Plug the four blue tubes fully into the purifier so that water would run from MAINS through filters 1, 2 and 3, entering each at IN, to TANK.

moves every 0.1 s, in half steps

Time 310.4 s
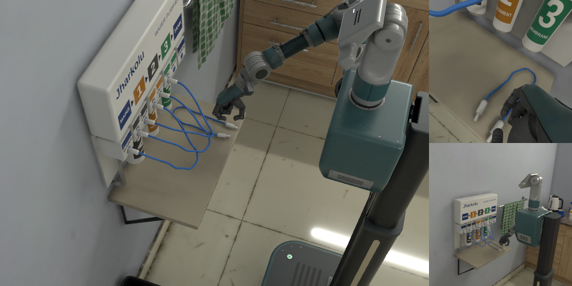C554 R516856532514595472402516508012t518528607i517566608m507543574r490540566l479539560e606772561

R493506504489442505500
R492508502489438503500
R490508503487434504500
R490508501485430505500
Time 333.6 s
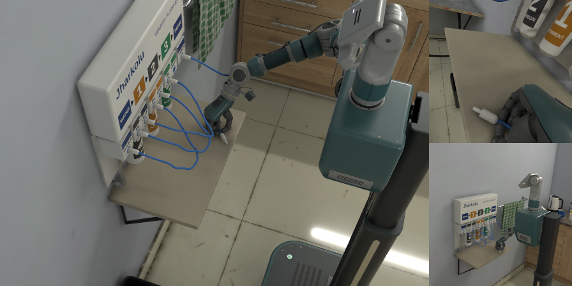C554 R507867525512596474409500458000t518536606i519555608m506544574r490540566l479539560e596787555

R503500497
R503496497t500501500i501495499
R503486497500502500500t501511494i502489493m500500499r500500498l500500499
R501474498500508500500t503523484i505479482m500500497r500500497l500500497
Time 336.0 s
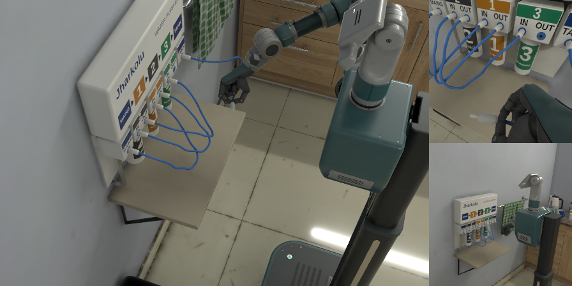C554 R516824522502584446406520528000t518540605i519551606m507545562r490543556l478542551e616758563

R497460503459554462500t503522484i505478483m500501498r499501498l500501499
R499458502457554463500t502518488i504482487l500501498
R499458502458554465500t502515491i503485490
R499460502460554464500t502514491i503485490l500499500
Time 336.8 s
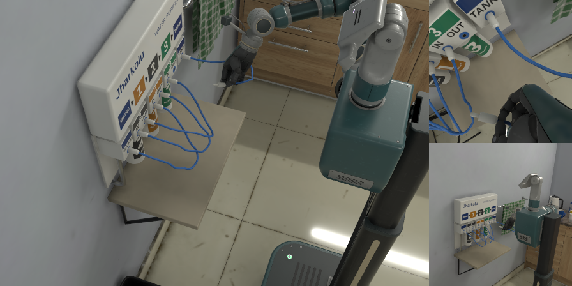C554 R510808524474542413465580549000t518540606i519551607m507545562r490544555l478542550e615757563

R446488521458558479500
R442488522459558481500t502517489i504483488
R442488522461556483500t503520486i505480485
R444492521466548485500t503523483i505478481e469516501
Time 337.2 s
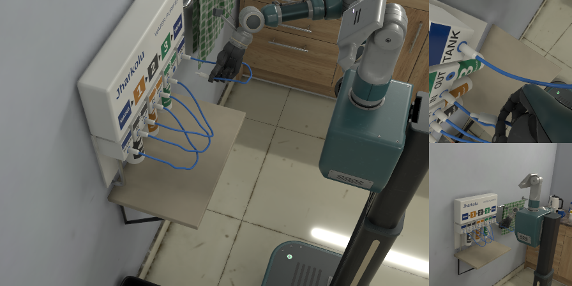C554 R499806529447524419491594534000t518540606i519551607m507545563r490544555l478542550e609762563

R443502519476534489500t504526480i506476478
R445508519486520494500t504524482i506477480
R456514513493510496500t503521486i505480485m500501498r500500499l500500499
R471508509498506499500t502517489i504483488
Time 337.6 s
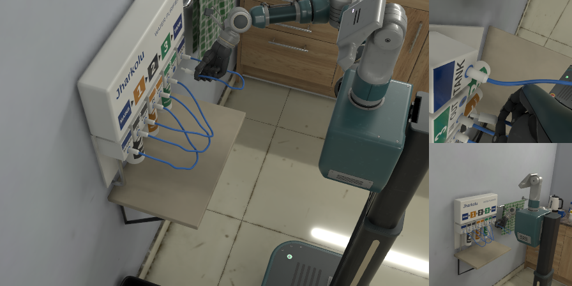C554 R487807533435517426501598522000t518540606i519551607m507545562r490544555l478542550e601767563

R488504502t502515491i503485490m500500499
R498500499500502500500l501500501
Rm500499501r500500501
Ri503485489m500500501
hold
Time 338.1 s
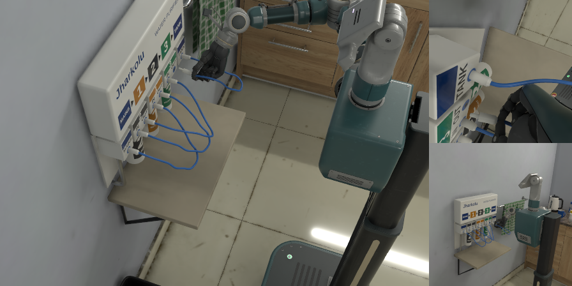C554 R485807534433517427502598521000t518540606i519551608m507545562r490544556l478542550e600768563

R499498496498502492500
R497496497495504483500
R494496495494506479500
R493496496493508477500
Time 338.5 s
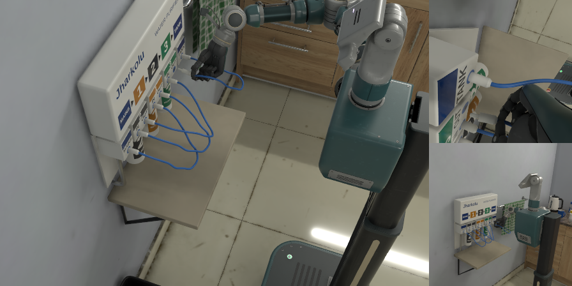C554 R484807534433521428512598518000t518540606i519551608m507545562r490544556l478542551e596768563

R493496496493508477500
R491494497493508477500
R495496497495506485500
hold
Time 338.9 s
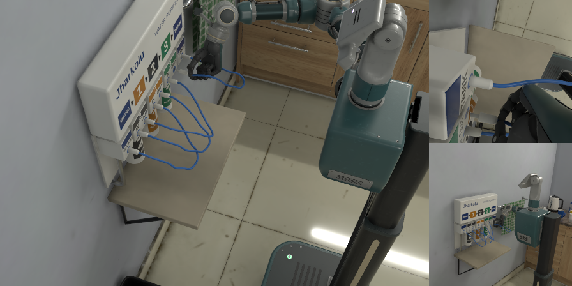C554 R482807534433528431527595512000t518540606i519551608m507545562r490544556l478542551e591768563

hold
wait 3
R501500498
R503500497
R499500498
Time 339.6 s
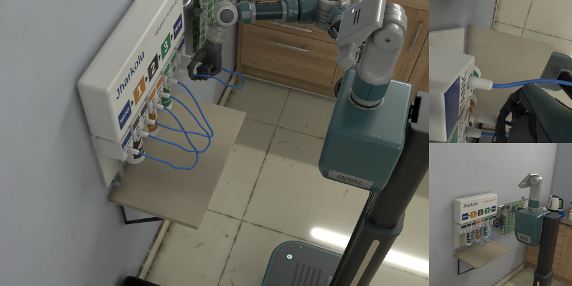C554 R483807534433528431527595512000t518540606i519551608m507545562r490544556l478542551e591768563

R496498499
R492498500
R492498500
R494498502500502500500
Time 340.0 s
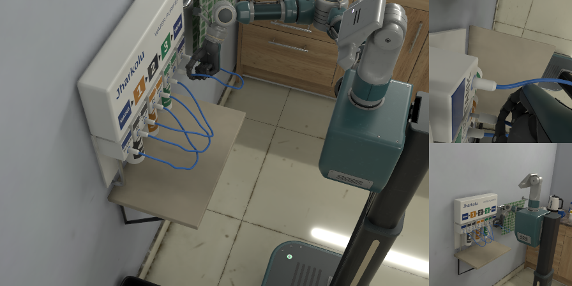C554 R481807535433528431527595512000t518540606i519551608m507545562r490544556l478542551e590769562

R493498504500504500500
R490498507502510501500
R484496509505514503500t503517489i504483487
R478494511506520505500t503520486i504481484
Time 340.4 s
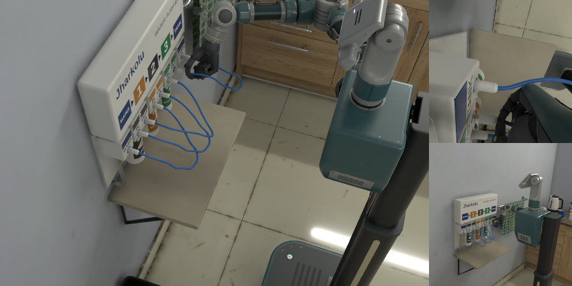C554 R480807536429528436528595511000t518540606i519551608m507545562r490544556l478542551e589769562

R470496511505520503500t504523483i506478481
R467494514505514503500t504525480i506476478
R462494518t505527477i507474475
R467498516t506529474i508472472
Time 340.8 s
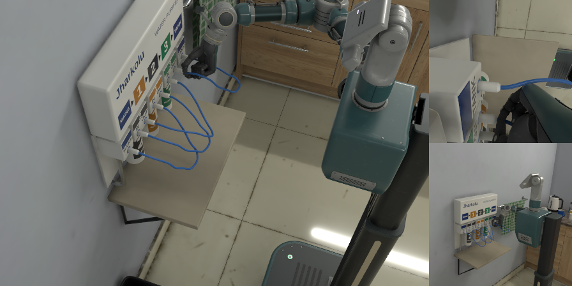C554 R478807537424529442528595511000t518541605i519552607m507545562r490544556l478542551e588769562

R471496515t506528476i508471474
R483500512
R496502507
R503504503
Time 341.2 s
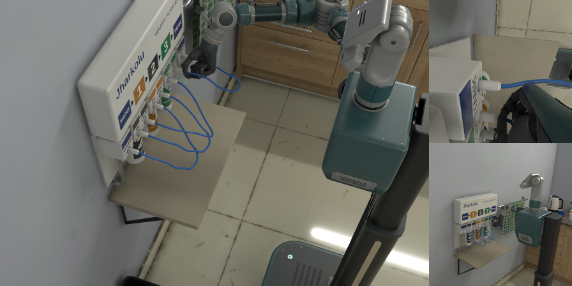C554 R477806537423529443527595511000t517543605i519554606m507545562r490544556l478542551e588769562

R506504500i508470474
hold
hold
Ri507471476
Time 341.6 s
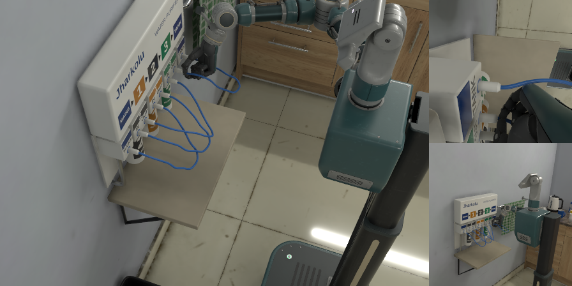C554 R477807537423529443527596512000t517543605i519554607m507545562r490544556l478542551e590769563

R501500502500502500500t504520482i506475481m500499502r500499501l500499501
Rt502505494i502492494m500499506r500496504l501497503
R503500503t500489501i499508500m500499510r500497508l501498507
R507496508t500485503i498513501m500500506r500499505l501498508
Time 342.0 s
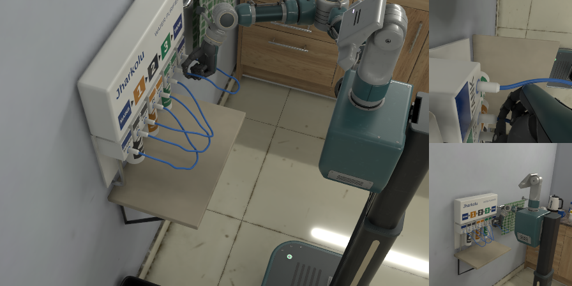C554 R478807537423529443527596511000t518540604i520554606m507544568r490540560l479540554e590769562

R512494513t500484504i497514502m500500506r500500503
R522492512t500490502i498509501m500500504r500500502l500500502
R531490505502498499500t500498499i499502500r500500502l500500502
R549486502506490500500r500500502l500500501
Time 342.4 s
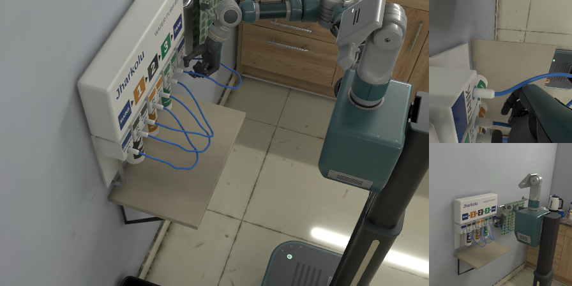C554 R481806540423529444527595512015t517526607i517568608m507544574r490540564l479539559e594767563

R565482501513480502500t500502499r500500502
R581480505521470502500i500499500
R587478511528462502500i500499500
R581476532528458502500
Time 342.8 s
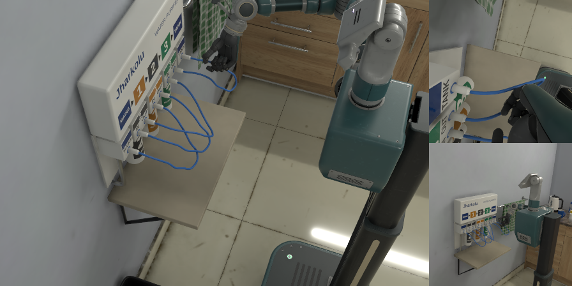C554 R497802541434537434522593530012t517528606i517567608m507544574r490540566l478539560e606760564

R573476553528460502500i500499500
R567474569525462501500
R565474570523466501500
R553478557519472501500
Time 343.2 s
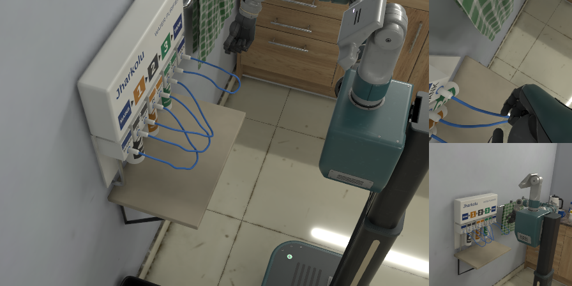C554 R513798554453549427510585551012t517528606i517566608m507544574r490540566l478539560e615752564

R539484538515480502500
R520490519509488502500
hold
hold
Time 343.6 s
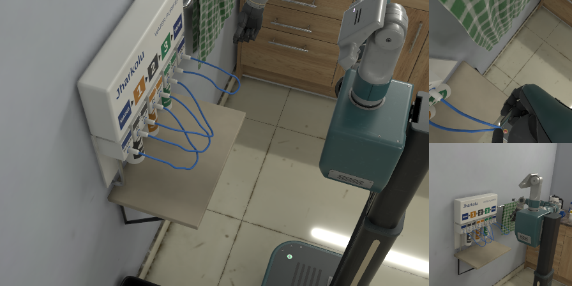C554 R518796560460554426504582557012t517528606i517566608m507544574r490540566l478539560e618750563

R499500496
hold
hold
hold
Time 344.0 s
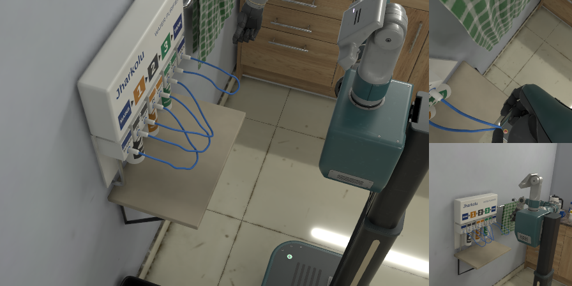C554 R518796560460554426505582557012t517528606i517566608m507544574r490540566l478539560e618750563

hold
hold
hold
hold
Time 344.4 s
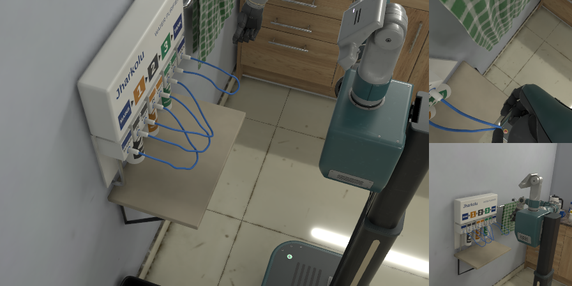C554 R518796560460554426505582557012t517528606i517566608m507544574r490540566l478539560e618750563

done
